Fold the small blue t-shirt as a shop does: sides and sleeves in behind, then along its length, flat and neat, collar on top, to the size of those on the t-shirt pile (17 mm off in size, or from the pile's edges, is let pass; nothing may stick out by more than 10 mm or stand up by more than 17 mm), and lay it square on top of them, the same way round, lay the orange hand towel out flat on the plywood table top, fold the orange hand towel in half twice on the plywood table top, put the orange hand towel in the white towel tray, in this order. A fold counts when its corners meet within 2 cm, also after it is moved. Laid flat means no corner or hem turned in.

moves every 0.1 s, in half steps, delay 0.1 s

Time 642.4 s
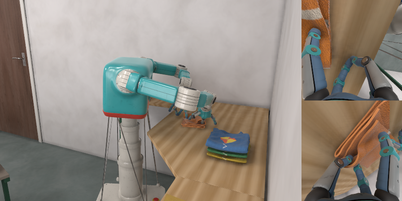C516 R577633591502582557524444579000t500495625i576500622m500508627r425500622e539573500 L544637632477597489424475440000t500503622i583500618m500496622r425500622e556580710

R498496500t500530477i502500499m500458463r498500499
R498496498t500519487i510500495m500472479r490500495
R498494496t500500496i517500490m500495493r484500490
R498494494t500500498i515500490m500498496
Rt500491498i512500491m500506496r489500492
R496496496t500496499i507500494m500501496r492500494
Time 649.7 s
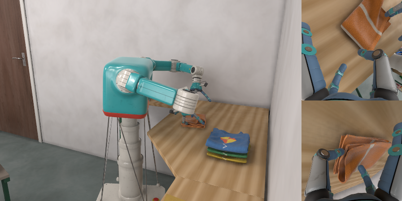C516 R559631594527585546557448563048t500470623i596500608m500530623r406500611e538576499 L575619643491590457481456412040t500527623i596500609m500474623r408500612e546572730

R504494506
hold
hold
R498496500
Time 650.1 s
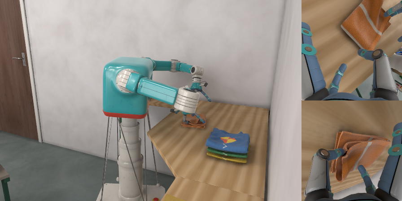C516 R559631595527585546557448563048t500470623i596500608m500530623r406500611e539576500 L575619643491590457481456412040t500527623i596500609m500474623r408500612e546572730

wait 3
R498500500t500501500m500497499r498500498
R498502500t500507498i499500501m500488496r499500499
R498504498t500504501i501500500m500495500r498500498
R498504498t500503501m500497501
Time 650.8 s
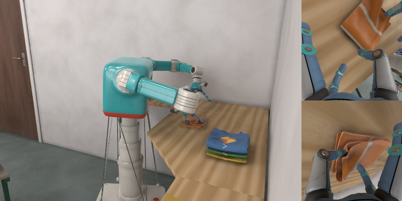C516 R559631595527585546557448563038t500473622i596500609m500525622r407500611e539576499 L575619643491590457481456412040t500527623i596500609m500474623r408500612e546572730

R496504498t500502501m500499502r497500497
R496504500t500505500m500496500
R498504500t500505500m500495500
R498504498t500505500m500495500
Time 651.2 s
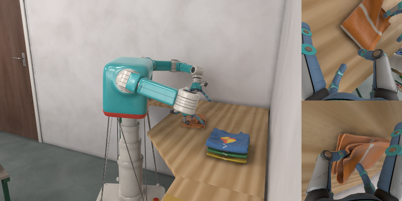C516 R559632595527585546557448563032t500477623i597500608m500522623r407500611e538577499 L575619643491590457481456412040t500527623i596500609m500474623r408500612e546572730

R496502496t500505500m500495500
R494500496t500505500m500495500
R494500496t500505500m500495500
R494502496t500505500m500495500
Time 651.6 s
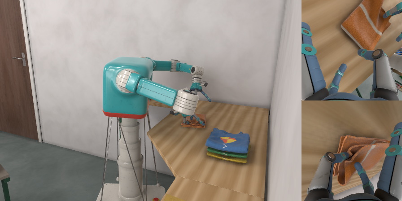C516 R558633594527585546557448563019t500484623i597500608m500516623r407500612e538577498 L575619643491590457481456412040t500527623i596500609m500474623r408500612e546572730

Rt500505500m500495500
R496500498t500505500m500495500
Rt500506497i499500501m500491495r497500498
Rt500514492i497500503m500479487r499500499
